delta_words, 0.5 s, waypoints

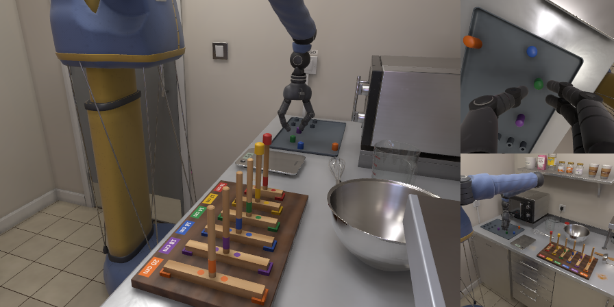R 264 424 1344, 0 100 1, -100 0 2, 33, tips 0 -28 176, 15 27 178, -15 28 178. Base. Camera 498, 0 38 93, 100 0 0

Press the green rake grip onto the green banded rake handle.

R down 42 away 1 tipaway 0 close 15t500507500i500493500m500491500 B500501500
